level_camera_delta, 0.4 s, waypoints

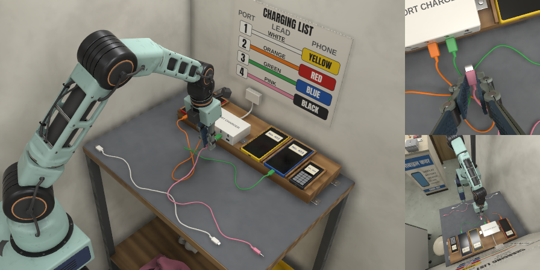R 33 908 1041, 12 98 13, 71 0 -71, 15. Base. Camera 1843, 1 65 76, 100 -2 0

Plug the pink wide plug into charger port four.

R531511516500500500485 B500500500
